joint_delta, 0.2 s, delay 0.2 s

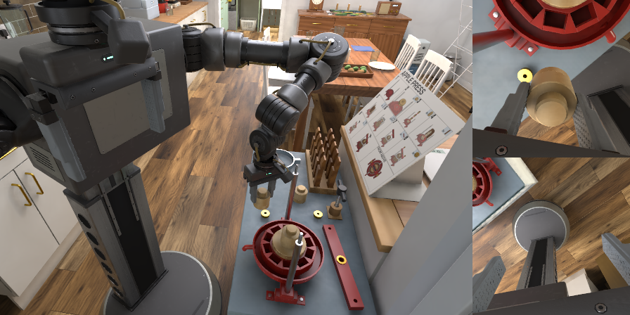R joints 143 31 -89 125 -84 53 -172, 342 -184 1316, 0 0 -100, 0 -100 0, 110. L joints 92 29 -117 133 -69 -16 -22, 362 209 913, 0 0 -100, -54 -84 0, 48. Torso joints 801. Base. Camera 607 -345 1502, -42 68 -60, 85 53 1

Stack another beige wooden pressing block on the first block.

R500500500499500500500500 L574432557334489661419490 B500500500
